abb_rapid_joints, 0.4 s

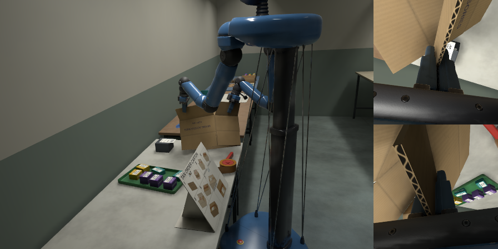R joints 5 -10 132 25 -110 -63, 382 -152 305, 18 38 -91, -93 37 -3, 7. L joints -14 28 89 5 -102 44, 618 60 326, 23 -15 -96, -44 87 -24, 7. Torso joints 831. Base. Camera -817 1428 850, 69 -66 -30, -71 -71 -7
T_ROB_R: MoveAbsJ [4.8,-10.2,131.9,25.0,-110.5,-62.5], vmax, fine, tool0;
T_ROB_R: g_MoveTo 7.2;
T_ROB_L: MoveAbsJ [-14.0,27.8,88.9,5.5,-101.7,43.6], vmax, fine, tool0;
T_ROB_L: g_MoveTo 7.1;
Set_torso [831.1];
Set_base [0.0,0.0,0.0];

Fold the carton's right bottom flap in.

T_ROB_R: MoveAbsJ [4.1,-10.7,132.5,24.8,-109.7,-62.4], vmax, fine, tool0;
T_ROB_R: g_MoveTo 0.5;
T_ROB_L: MoveAbsJ [-14.5,28.7,88.5,4.3,-102.9,42.7], vmax, fine, tool0;
T_ROB_L: g_MoveTo 0.0;
Set_base [-0.1,0.0,0.0];
